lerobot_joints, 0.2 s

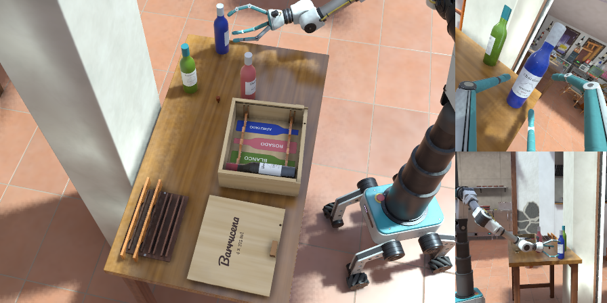R joints -4 65 -28 77 75 25 84, 605 -666 98, 98 -6 -17, -6 -100 0, 105, tips 0 -59 200, 51 30 199, -51 29 200. Torso joints 476. Base. Camera 872 813 1611, -8 -52 -85, -98 19 -3
{"j1.pos": -3.8, "j2.pos": 65.1, "j3.pos": -27.7, "j4.pos": 77.3, "j5.pos": 75.2, "j6.pos": 24.7, "j7.pos": 84.3, "grip.pos": 60, "thumb_x.pos": 0.0, "thumb_y.pos": -59.0, "thumb_z.pos": 199.6, "index_x.pos": 50.7, "index_y.pos": 29.7, "index_z.pos": 199.3, "middle_x.pos": -50.7, "middle_y.pos": 29.3, "middle_z.pos": 199.7, "t1.pos": 475.6, "forward.pos": 0.0, "left.pos": 0.0, "turn_left.pos": 0.0}

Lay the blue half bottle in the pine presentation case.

{"j1.pos": 3.2, "j2.pos": 62.1, "j3.pos": -30.6, "j4.pos": 72.7, "j5.pos": 71.7, "j6.pos": 21.8, "j7.pos": 85.9, "grip.pos": 60, "thumb_x.pos": 0.0, "thumb_y.pos": -58.8, "thumb_z.pos": 199.6, "index_x.pos": 50.9, "index_y.pos": 29.8, "index_z.pos": 199.3, "middle_x.pos": -50.4, "middle_y.pos": 29.8, "middle_z.pos": 199.7, "t1.pos": 475.6, "forward.pos": 0.0, "left.pos": 0.0, "turn_left.pos": 0.0}
